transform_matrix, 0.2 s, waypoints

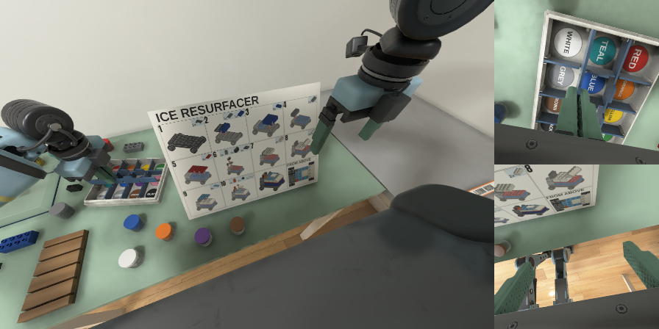R 366 -280 244, 0 0 -100, 0 -100 0, 110. L 578 270 66, 0 1 -100, 96 -28 0, 2. Base. Camera 204 -24 477, 57 -20 -80, -33 -95 0
right matrix: 1.000 0.000 0.000 0.366 0.000 -1.000 0.000 -0.280 0.000 0.000 -1.000 0.244; gripper: 0.110
left matrix: 0.280 0.960 0.001 0.578 0.960 -0.280 0.008 0.270 0.008 -0.001 -1.000 0.066; gripper: 0.002
base: 0.000 0.000 0.000

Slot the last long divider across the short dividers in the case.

left matrix: 0.279 0.960 0.004 0.578 0.960 -0.279 0.008 0.270 0.008 0.001 -1.000 0.054; gripper: 0.000
